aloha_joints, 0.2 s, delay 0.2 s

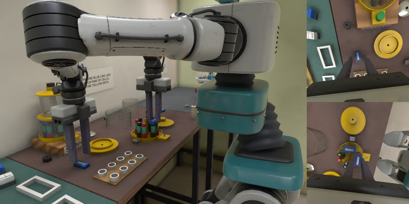R joints 108 9 -113 111 -80 65 6, 335 1 78, 0 0 -100, -100 0 0, 24. L joints 97 60 -111 108 -92 74 -132, 431 302 44, 0 0 -100, 2 -100 0, 43. Torso joints 308. Base. Camera -83 740 367, 48 -84 -25, -87 -49 -2
[1.688, 1.052, -1.943, 1.882, -1.598, 1.292, -2.297, 0.34, 1.883, 0.163, -1.977, 1.946, -1.390, 1.138, 0.111, 0.19, 0.308, 0.000, 0.000, 0.000]

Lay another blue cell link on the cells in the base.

[1.688, 1.052, -1.943, 1.882, -1.598, 1.292, -2.297, 0.34, 1.884, 0.163, -1.977, 1.946, -1.389, 1.138, 0.110, 0.30, 0.308, 0.000, 0.000, 0.000]
